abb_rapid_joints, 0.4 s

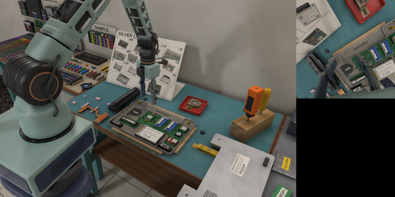R joints 12 49 10 99 -13 33 30, 538 -34 76, 0 0 -100, -40 -92 -1, 72. Torso joints 445. Base. Camera -277 -503 709, 72 41 -56, 49 -87 -2
MoveAbsJ [11.5,48.8,10.0,99.2,-13.4,33.0,30.0], vmax, fine, tool0;
g_MoveTo 71.9;
Set_torso [444.6];
Set_base [0.0,0.0,0.0];

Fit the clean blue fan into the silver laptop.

MoveAbsJ [-1.9,49.5,7.1,97.0,-9.4,34.0,45.1], vmax, fine, tool0;
Set_base [0.0,-0.1,0.0];
